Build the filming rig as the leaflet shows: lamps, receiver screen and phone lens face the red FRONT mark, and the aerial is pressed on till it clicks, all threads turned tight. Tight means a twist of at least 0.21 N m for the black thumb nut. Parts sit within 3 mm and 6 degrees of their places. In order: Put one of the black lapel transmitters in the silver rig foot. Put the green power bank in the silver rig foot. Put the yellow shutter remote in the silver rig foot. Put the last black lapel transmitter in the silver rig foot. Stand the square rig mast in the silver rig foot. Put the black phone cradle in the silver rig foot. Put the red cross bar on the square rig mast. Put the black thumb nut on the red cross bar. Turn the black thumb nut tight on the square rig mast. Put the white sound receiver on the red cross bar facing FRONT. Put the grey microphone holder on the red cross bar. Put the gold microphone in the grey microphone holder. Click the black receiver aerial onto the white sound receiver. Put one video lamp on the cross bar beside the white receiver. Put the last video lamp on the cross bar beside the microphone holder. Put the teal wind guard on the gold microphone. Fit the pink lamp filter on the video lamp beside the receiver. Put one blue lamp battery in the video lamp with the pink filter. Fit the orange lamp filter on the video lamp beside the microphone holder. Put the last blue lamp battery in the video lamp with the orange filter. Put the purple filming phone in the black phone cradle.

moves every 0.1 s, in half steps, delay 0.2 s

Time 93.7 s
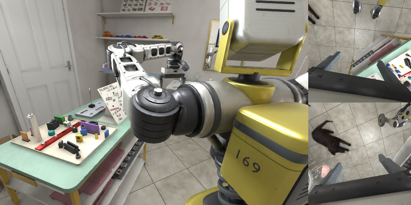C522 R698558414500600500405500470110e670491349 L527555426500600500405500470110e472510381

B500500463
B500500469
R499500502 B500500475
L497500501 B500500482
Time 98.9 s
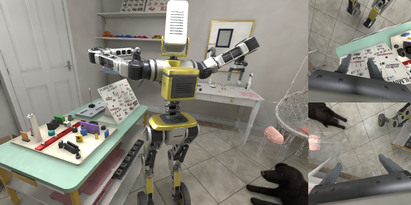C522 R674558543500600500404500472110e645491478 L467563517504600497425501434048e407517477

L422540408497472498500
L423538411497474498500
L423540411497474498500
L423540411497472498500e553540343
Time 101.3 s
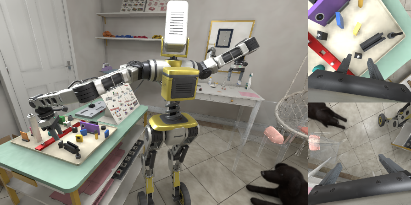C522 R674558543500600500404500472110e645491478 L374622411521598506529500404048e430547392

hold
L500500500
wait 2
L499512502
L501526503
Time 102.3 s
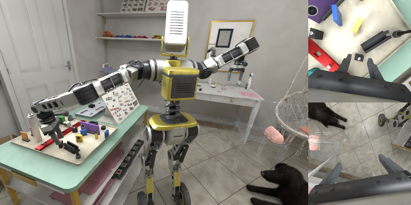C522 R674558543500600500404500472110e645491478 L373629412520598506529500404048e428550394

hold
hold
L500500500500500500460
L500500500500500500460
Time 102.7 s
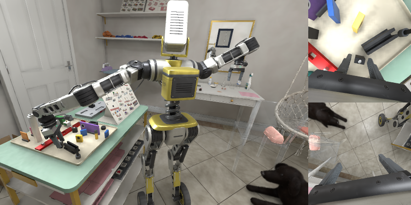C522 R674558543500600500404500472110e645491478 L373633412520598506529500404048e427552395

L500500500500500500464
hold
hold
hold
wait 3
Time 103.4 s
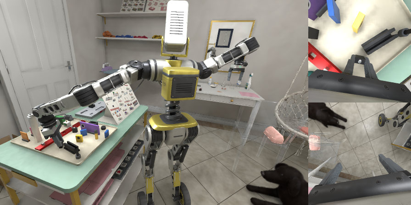C522 R674558543500600500404500472110e645491478 L373633412520598506529500404027e427552395

L500488500
L501472505e505492491
L502454524500504500500e503484490
L500446547498508499500e495478497
L500454579498514499500e482482510
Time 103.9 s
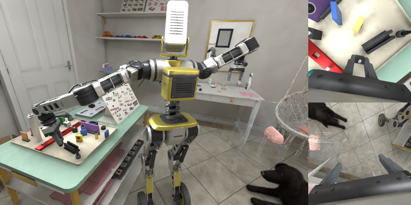C522 R674558543500600500404500472110e645491478 L373629413520598506529500404027e428551394

L502468608500518500500e470488524
L503476622501520498500e460490537
L503478625501522498500e454494547
L502478627502522501500
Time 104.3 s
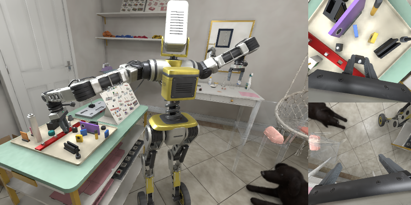C522 R674558543500600500404500472110e645491478 L374620433520598503517499402027e425547396

L502478627500522500500
L501480626500522500500
L499480625502520501500e447454587
L502482624503520499500e449448602
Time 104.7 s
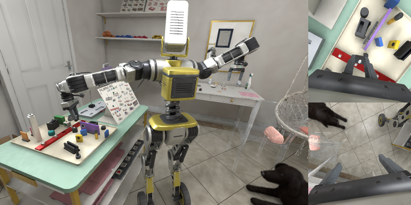C522 R674558543500600500404500472110e645491478 L374615461521598499500499400027e413543409

L503488625501522498500e458456615
Re501504498 L503496625500522500500e471472620
L502502619502520501500
L504524595500516500500
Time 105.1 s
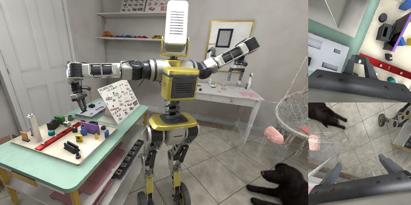C522 R674558543500600500404500472110e645491478 L375612488521598496484499401027e402533432

L502540568502512501500
L499550537
L497546512502502501500
L497530501
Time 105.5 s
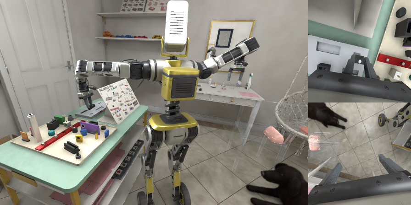C522 R674558543500600500404500472110e645491478 L376619508521598494473500404027e401532456

L500516500
L500508500
L500506500
L500504500
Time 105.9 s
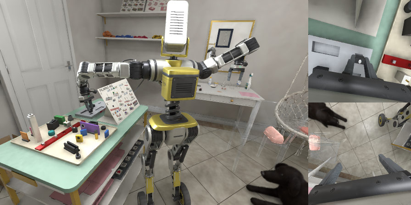C522 R674558543500600500404500472110e645491478 L376625508520598495473500404027e401536460

L500502500
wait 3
L500502500
L500506500
L502510501
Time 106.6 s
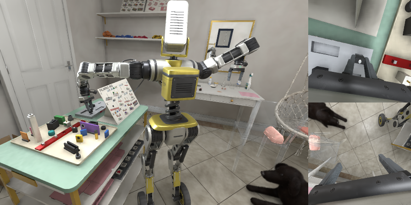C522 R674558543500600500404500472110e645491478 L375625508520598494473500404027e401536460

L502510501
L500510500
L500510500
L500510500
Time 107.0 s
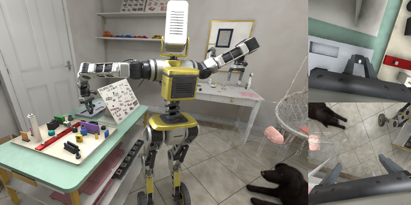C522 R674558543500600500404500472110e645491478 L376627508520598494473500404027e402537461

L499510502
L498512499
L500512500
L500508500
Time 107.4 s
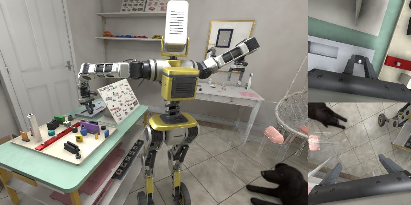C522 R674558543500600500404500472110e645491478 L376629508520598495473500404027e402538462

L500504500
hold
hold
L500502500500500500510
L500502500500500500508
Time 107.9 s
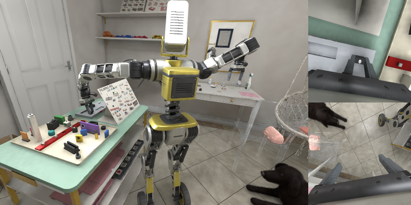C522 R674558543500600500404500472110e645491478 L376631508520598494473500404027e402539463

hold
hold
hold
hold
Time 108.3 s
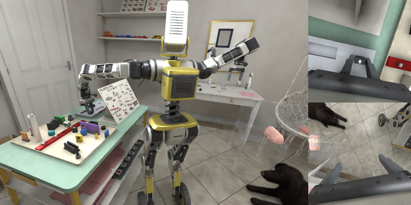C522 R674558543500600500404500472110e645491478 L376631508520598494473500404035e402539463

L498488499
L498472499
L498448499500496500500
L496432495500490500496
L488438488500470500500
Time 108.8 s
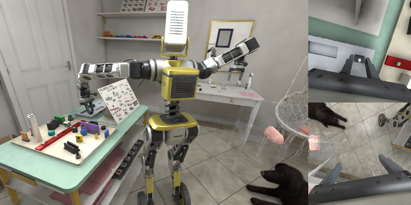C522 R674558543500600500404500472110e645491478 L375628508520598495473500404035e402538462

L478456482498448499500
L469476477498430499500
L462488473500418500500
L459490471500414500500
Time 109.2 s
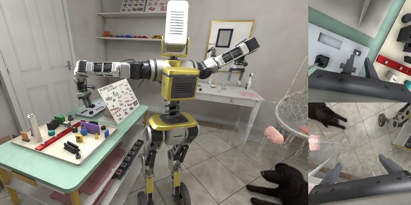C522 R674558543500600500404500472110e645491478 L373615506521598499495500400031e400533453

L459490471500412500500
L459490471500412500500
L457490470500412500500
L458490469499412502500
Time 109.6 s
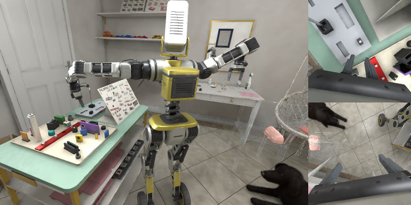C522 R674558543500600500404500472110e645491478 L364613500517598512557500418031e400533445

L458492469499412502500
L456492468500412500500
L456490468500412500500
L456490468500412500500
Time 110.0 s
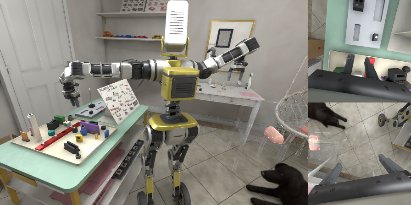C522 R674558543500600500404500472110e645491478 L354611493506598520596500472031e401533436

L456490465499412502500
L457490463499410502500
L458492464500412500500
L458492464500414500500
